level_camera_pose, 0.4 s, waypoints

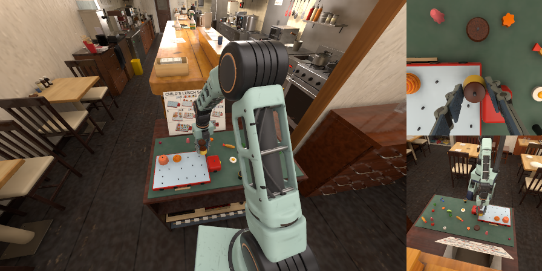R -3 608 493, 0 100 0, 92 0 39, 45. Base. Camera 707, 0 71 70, 100 0 0
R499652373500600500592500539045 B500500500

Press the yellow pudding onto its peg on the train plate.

R493656370500600500592500540035
